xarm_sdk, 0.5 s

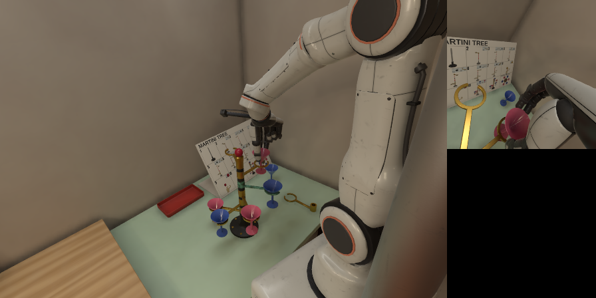R 541 -136 325, 1 -2 -100, 64 -77 2, 64, tips 22 22 177, 34 107 178, 9 107 178, -14 57 90, -30 56 81. Base. Camera -106 367 790, 78 -41 -48, -51 -86 -9
arm.set_servo_cartesian([541.4, -136.4, 324.6, 178.8, 0.1, 39.6])
arm.set_gripper_position(398)
arm.move_thumb(21.6, 22.1, 176.7)
arm.move_index(33.7, 107.0, 178.5)
arm.move_middle(8.8, 107.5, 178.4)
arm.move_ring(-13.8, 57.2, 90.0)
arm.move_little(-30.0, 55.9, 81.0)
base.move(0.0, 0.0, 0.0)

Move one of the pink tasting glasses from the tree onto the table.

arm.set_servo_cartesian([543.2, -158.3, 328.9, 178.9, 0.2, 39.6])
arm.set_gripper_position(374)
arm.move_thumb(21.6, 24.7, 176.6)
arm.move_index(33.7, 106.1, 177.6)
arm.move_middle(8.8, 105.9, 178.2)
arm.move_ring(-14.0, 57.4, 90.6)
arm.move_little(-29.5, 55.9, 80.7)
base.move(0.1, 0.2, 0.0)
